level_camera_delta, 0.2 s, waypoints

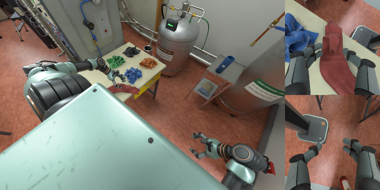R 293 625 39, -35 90 24, 43 -7 90, 55, tips 0 -36 145, 12 35 147, -12 36 147. L -173 668 496, 56 82 -12, -21 0 -98, 52, tips 0 35 145, 12 -34 146, -12 -34 147. Base. Head 40 60. Camera 1517, 0 87 50, 100 0 0

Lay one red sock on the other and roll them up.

R500500500500500500501t500500500i500501501m500499500 L502503500501500504499t500500500i500499500m500500500 B500500500 E499500
